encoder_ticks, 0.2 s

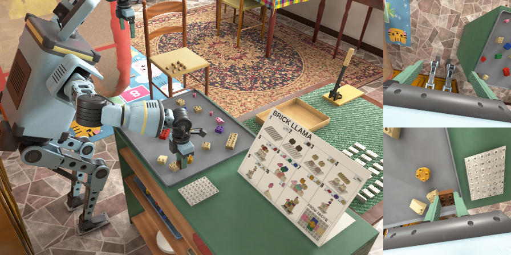R joints 75 111 -60 87 107 -76 -19, 295 -707 66, 0 1 -100, -4 -100 -1, 30. L joints 156 14 -86 89 123 -101 79, 432 17 317, 0 0 -100, 0 -100 0, 110. Torso joints 331. Base. Camera -220 -1572 1036, 43 66 -62, 84 -55 0
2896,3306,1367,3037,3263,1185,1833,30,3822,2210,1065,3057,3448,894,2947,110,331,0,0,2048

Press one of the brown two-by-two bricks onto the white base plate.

2889,3266,1371,2889,3264,1156,1705,0,3822,2209,1064,3057,3448,893,2946,110,331,0,0,2048
